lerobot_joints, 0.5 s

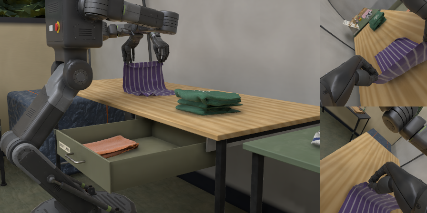R joints 81 5 -90 93 81 -49 -3, 355 193 948, 0 7 -100, -1 100 7, 0, tips 14 40 124, 22 50 126, 7 51 126, -12 47 121, -27 49 109. L joints 73 34 -63 60 102 -80 -70, 570 195 949, 4 0 -100, -1 100 0, 0, tips 14 -41 125, 21 -51 126, 5 -50 126, -13 -47 122, -28 -49 109. Torso joints 321. Base. Camera -574 -1598 1062, 53 83 -18, 84 -54 0
{"right_j1.pos": 80.7, "right_j2.pos": 4.6, "right_j3.pos": -89.9, "right_j4.pos": 92.7, "right_j5.pos": 81.4, "right_j6.pos": -48.6, "right_j7.pos": -3.0, "right_grip.pos": 0, "right_thumb_x.pos": 13.6, "right_thumb_y.pos": 40.4, "right_thumb_z.pos": 124.2, "right_index_x.pos": 21.8, "right_index_y.pos": 49.8, "right_index_z.pos": 125.5, "right_middle_x.pos": 7.4, "right_middle_y.pos": 51.3, "right_middle_z.pos": 125.6, "right_ring_x.pos": -12.4, "right_ring_y.pos": 47.2, "right_ring_z.pos": 121.3, "right_little_x.pos": -27.1, "right_little_y.pos": 48.7, "right_little_z.pos": 109.3, "left_j1.pos": 72.7, "left_j2.pos": 33.8, "left_j3.pos": -62.5, "left_j4.pos": 60.3, "left_j5.pos": 101.9, "left_j6.pos": -80.4, "left_j7.pos": -70.0, "left_grip.pos": 0, "left_thumb_x.pos": 14.0, "left_thumb_y.pos": -41.2, "left_thumb_z.pos": 124.8, "left_index_x.pos": 21.5, "left_index_y.pos": -50.7, "left_index_z.pos": 125.7, "left_middle_x.pos": 4.8, "left_middle_y.pos": -49.6, "left_middle_z.pos": 126.1, "left_ring_x.pos": -12.5, "left_ring_y.pos": -47.3, "left_ring_z.pos": 121.9, "left_little_x.pos": -27.7, "left_little_y.pos": -48.8, "left_little_z.pos": 109.2, "t1.pos": 320.9, "forward.pos": 0.0, "left.pos": 0.0, "turn_left.pos": 0.0}

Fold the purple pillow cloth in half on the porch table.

{"right_j1.pos": 79.2, "right_j2.pos": 9.8, "right_j3.pos": -91.5, "right_j4.pos": 96.9, "right_j5.pos": 80.0, "right_j6.pos": -48.6, "right_j7.pos": -3.4, "right_grip.pos": 0, "right_thumb_x.pos": 21.5, "right_thumb_y.pos": 82.7, "right_thumb_z.pos": 98.3, "right_index_x.pos": 18.0, "right_index_y.pos": 24.2, "right_index_z.pos": 111.6, "right_middle_x.pos": 4.7, "right_middle_y.pos": 37.7, "right_middle_z.pos": 117.9, "right_ring_x.pos": -12.4, "right_ring_y.pos": 47.4, "right_ring_z.pos": 121.2, "right_little_x.pos": -27.5, "right_little_y.pos": 49.4, "right_little_z.pos": 109.3, "left_j1.pos": 71.3, "left_j2.pos": 30.6, "left_j3.pos": -64.7, "left_j4.pos": 60.8, "left_j5.pos": 100.8, "left_j6.pos": -76.2, "left_j7.pos": -68.0, "left_grip.pos": 0, "left_thumb_x.pos": 21.2, "left_thumb_y.pos": -86.0, "left_thumb_z.pos": 96.8, "left_index_x.pos": 18.4, "left_index_y.pos": -26.3, "left_index_z.pos": 112.8, "left_middle_x.pos": 5.0, "left_middle_y.pos": -35.4, "left_middle_z.pos": 118.2, "left_ring_x.pos": -12.5, "left_ring_y.pos": -48.1, "left_ring_z.pos": 121.9, "left_little_x.pos": -27.6, "left_little_y.pos": -49.6, "left_little_z.pos": 109.1, "t1.pos": 322.8, "forward.pos": 0.0, "left.pos": 0.0, "turn_left.pos": 0.0}
